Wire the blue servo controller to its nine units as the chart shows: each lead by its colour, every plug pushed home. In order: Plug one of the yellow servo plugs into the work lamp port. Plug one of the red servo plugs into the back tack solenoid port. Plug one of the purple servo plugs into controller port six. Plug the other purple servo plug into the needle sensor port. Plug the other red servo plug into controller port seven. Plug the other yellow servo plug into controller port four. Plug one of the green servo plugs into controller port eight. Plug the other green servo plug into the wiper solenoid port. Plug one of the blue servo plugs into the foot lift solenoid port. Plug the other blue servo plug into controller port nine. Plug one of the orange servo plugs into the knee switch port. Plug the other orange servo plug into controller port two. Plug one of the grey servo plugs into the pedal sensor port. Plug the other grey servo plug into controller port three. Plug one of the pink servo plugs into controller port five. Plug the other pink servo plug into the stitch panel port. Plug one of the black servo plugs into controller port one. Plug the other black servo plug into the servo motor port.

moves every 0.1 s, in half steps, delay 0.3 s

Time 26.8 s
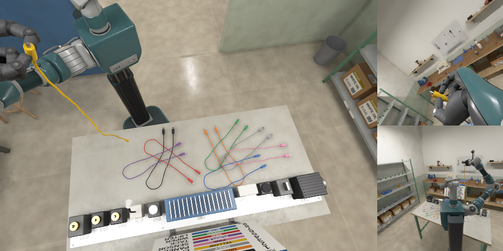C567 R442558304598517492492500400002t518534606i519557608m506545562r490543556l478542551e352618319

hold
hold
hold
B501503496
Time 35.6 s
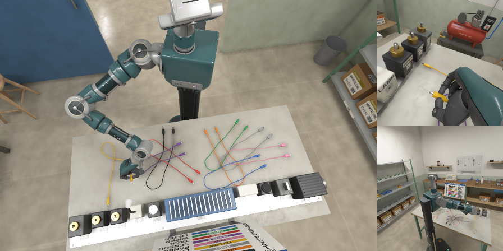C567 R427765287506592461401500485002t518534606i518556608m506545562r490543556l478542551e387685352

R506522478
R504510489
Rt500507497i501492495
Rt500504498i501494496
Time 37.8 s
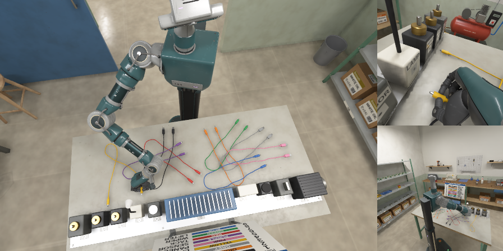C567 R436783275505591460401499485002t518534606i518556608m506545562r490543556l478542551e403702345

R503502500499500498500
R503504500
R501508502
R503508500
R502508503
R502510503
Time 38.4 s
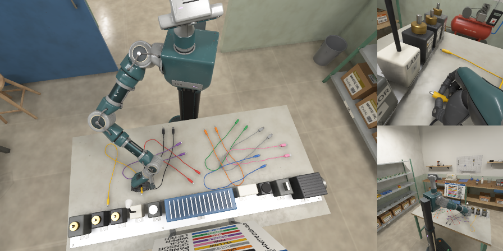C567 R436784275506591459401500485002t518534606i518556608m506545562r490543556l478542551e403703345

R501498502t500505498
hold
hold
Rt500506498
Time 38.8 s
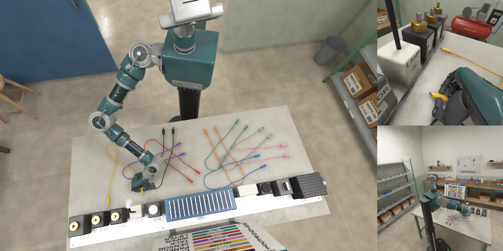C567 R436785274506591459401500485002t518534606i519556607m506545562r490543556l478542551e404703345

hold
hold
R502498503t500504498i501495497
Rt500501499i500498499
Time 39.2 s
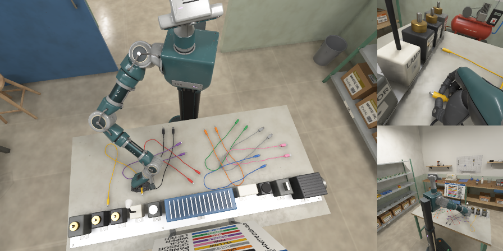C567 R436785274506591459401500485002t518534606i519556608m506545562r490543556l478542551e404703345

R501494502t500499500i500501500
R501488502t500498500
R501476504t500497500i500502500
R503470508t500497500i499504500m500500501r500499501l500500501
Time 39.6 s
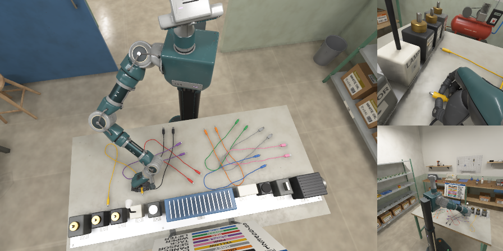C567 R436785275506591459401500485002t518534606i519556608m506545562r490543556l478542551e403703345

R505474516t500494501i499509500m500499506r500497503l501498503
R504484522t499496500m500500507r500498506l501497504
R503492518m500500506r500499506l500499504
Rm500500506r500500503l500500503
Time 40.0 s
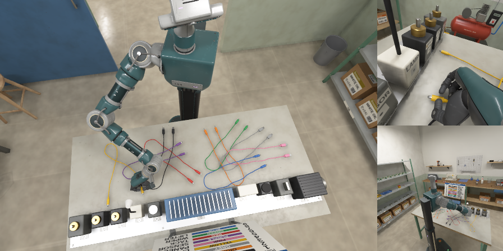C567 R436781275506591459401500485006t518531606i518559608m506545562r490543556l478542551e402702346

Rr500500502l500500503
R503500500m500500503r500500502
Rl500500502
Rm500500501r500500502
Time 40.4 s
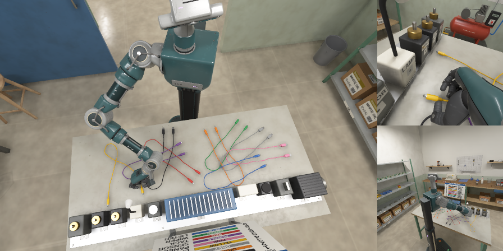C567 R436779278506591459401500485014t517527606i517566608m506544571r490541563l478540556e400701347

R503500500500498500500r500500502l501500501
R502504496500492500500
R501506494501488502500l501499501
R501508494501488502500
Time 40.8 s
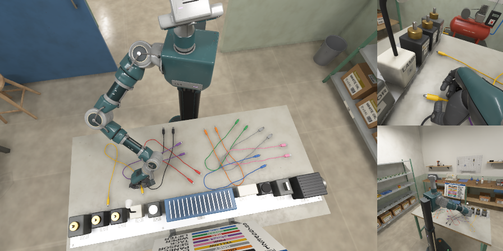C567 R437779278506591459401500485014t517527606i517567608m506544574r490540565l478540559e400701347

R504508495500488500500
R502508493500488500500
R502506493500488500500
R502506493500488500500
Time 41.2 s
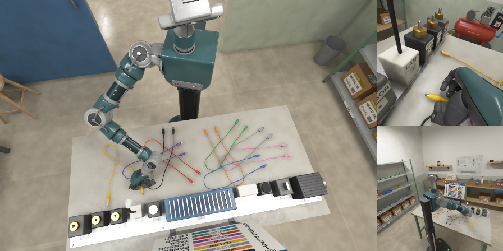C567 R437780277509591460402500479013t517527606i517567608m506544574r490540566l479539560e400701348

R502506496500490500500
R502506499
R503506500
R504508502
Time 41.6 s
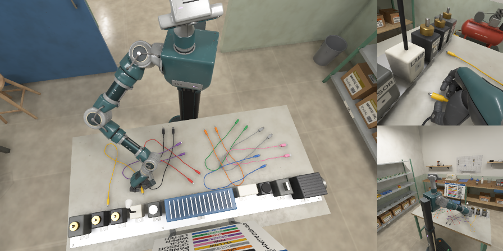C567 R437782276512591461405500470013t517527606i517567608m506544574r490540566l479539560e399701348

R501506502
R501506502
R501506502
R503508500
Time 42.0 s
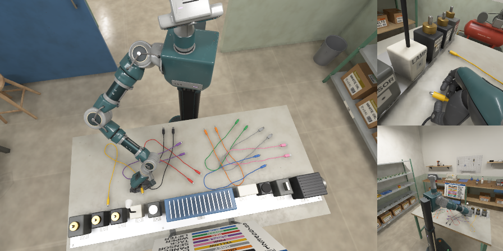C567 R437784275513591462405500468013t517527606i517567608m506544574r490540566l479539560e399701348

R503508500
R504506502
R501498502
R501498502
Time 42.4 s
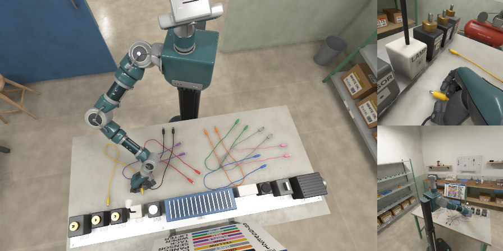C567 R437786275513591462405500468013t517527606i517567608m506544574r490540566l479539560e400702348

hold
hold
hold
hold
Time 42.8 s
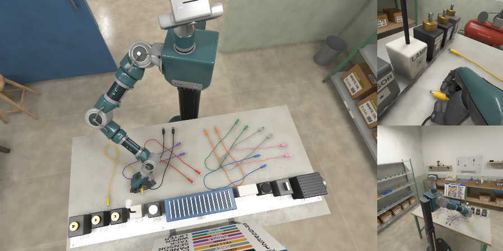C567 R437786275513591462405500468013t517527606i518567608m506544574r490540566l479539560e400702348

Rt500504500i500496500
Rt500505500i500495500
Ri500495500
Ri500495500
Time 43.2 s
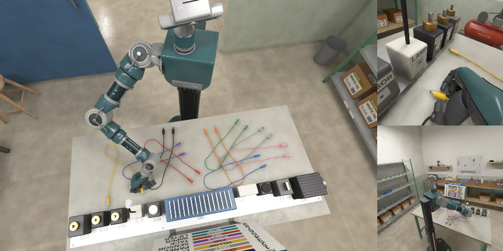C567 R437786275513591462405500468013t517527606i518567608m506544574r490540566l479539560e400702348

Rt500502500i500495500
Rt500502500i500495500
Rt500503500i501495500
Rt500501500i500499500
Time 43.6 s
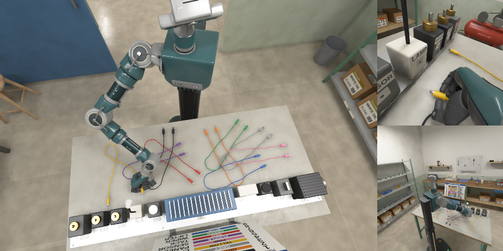C567 R437786275513591462405500468006t517531606i518561608m506544574r490540566l479539560e400702348

Rt501504498i501495497m500500499r500500499l500500499
Rt501509495i502491494m500500497r500500497l500500497
Rt501511494i502489493
R502500503m500500497r500500497l501500497
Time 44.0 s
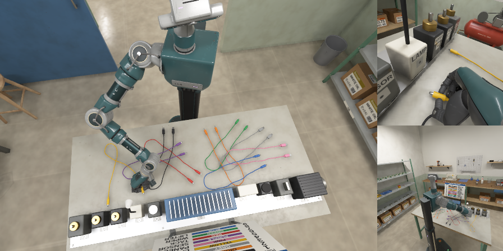C567 R437786275513591462405500468003t517533607i518557609m506544574r490540566l479539560e400702348

R502502503i502490495m500500497r500500497l501501497
Rt501506497i502493497m500500497r500500497
Rt500504498i501494498m500500497r500500497l500500498
Rt500506498i501493497m500500497r500500497l500500498
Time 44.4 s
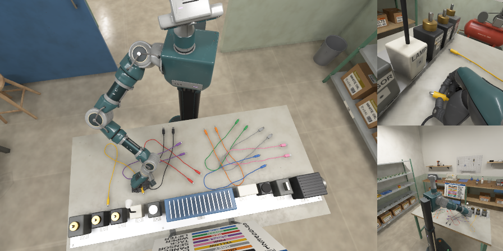C567 R437786275513591462405500468001t518534606i519556607m506544571r490540563l479539557e400702348

Rt501507497i501492496m500500497l500500498
R503500500t501509496i502490495m500500497r500501498l500501498
R503494500t501510495i502489494m500500497
R503482500t501511495m500501498r499501498l500501499
